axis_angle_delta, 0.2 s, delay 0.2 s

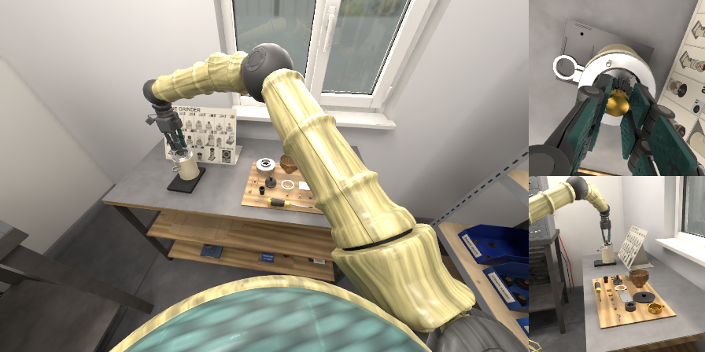R 882 186 199, 0 1 -100, 91 -41 0, 21. Camera 129 -21 665, 69 -18 -70, -26 -97 0

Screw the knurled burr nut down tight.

position: 0.0 0.0 0.0; rotation: -0.01 0.01 -1.00 51.2; gripper: 1.3
